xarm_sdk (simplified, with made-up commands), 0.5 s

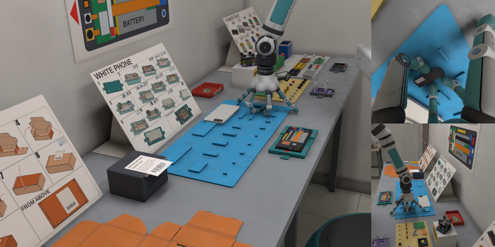R 480 -67 7, 2 -1 -100, 38 93 0, 34, tips 0 -25 133, 111 -36 131, 15 20 133, -15 20 133, -113 -37 129. Base. Camera 519 1361 576, 16 -90 -39, -99 -15 -6
arm.set_servo_cartesian([480.1, -66.8, 6.9, -179.9, 1.3, 157.7])
arm.set_gripper_position(181)
arm.move_thumb(0.0, -24.7, 132.9)
arm.move_index(111.1, -36.0, 130.9)
arm.move_middle(14.6, 20.2, 132.8)
arm.move_ring(-14.5, 20.2, 132.6)
arm.move_little(-112.8, -36.6, 129.0)
base.move(0.0, 0.0, 0.0)

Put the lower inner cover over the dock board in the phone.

arm.set_servo_cartesian([480.0, -66.8, 6.9, -179.9, 1.3, 157.7])
arm.set_gripper_position(98)
arm.move_thumb(0.0, -15.7, 132.9)
arm.move_index(112.7, -36.5, 129.2)
arm.move_middle(9.7, 13.3, 132.9)
arm.move_ring(-9.6, 13.6, 132.7)
arm.move_little(-113.1, -36.6, 128.7)
base.move(0.0, 0.1, 0.0)
